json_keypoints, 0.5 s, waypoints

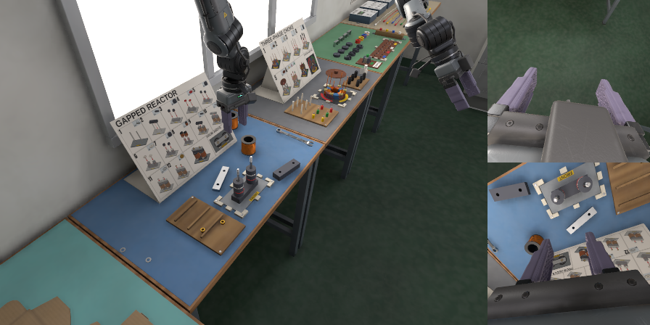R 74 -448 245, 0 0 -100, -7 -100 0, 50. L 563 0 334, 71 1 -71, 0 -100 0, 94. Base. Camera 647 -1016 799, -52 54 -66, 73 68 -1
{"right": {"points": [73.1, -448.0, 365.3, 76.2, -413.4, 245.2, 71.1, -483.3, 245.4]}, "left": {"points": [478.4, -0.8, 418.8, 563.2, -57.2, 333.5, 562.9, 56.8, 334.0]}, "base": [0.0, 0.0, 0.000]}

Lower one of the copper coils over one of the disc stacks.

{"right": {"points": [-33.0, -352.3, 359.8, -33.3, -312.5, 239.8, -33.3, -391.6, 239.7]}, "left": {"points": [478.3, -0.9, 419.0, 563.1, -57.3, 333.7, 562.8, 56.7, 334.2]}, "base": [0.1, 0.0, 0.000]}
